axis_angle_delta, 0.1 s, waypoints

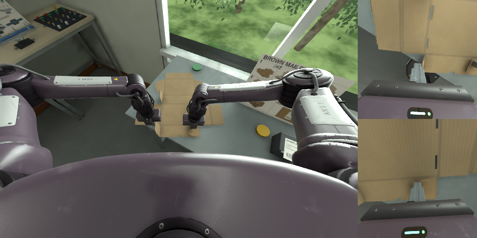R 395 -71 23, 0 5 -100, 0 -100 -5, 0. L 394 143 73, 0 -3 -100, -1 -100 3, 0. Base. Head 0 63. Camera 116 1 680, 45 0 -89, 0 -100 0

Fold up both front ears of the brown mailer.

right position: 0.0 0.1 -0.4; rotation: 0.99 -0.11 -0.01 1.0; gripper: 0.0
left position: 0.1 -1.2 0.1; rotation: -0.91 0.39 -0.18 1.2
base: 0.0 0.0 0.0
head: 0.1 -0.1
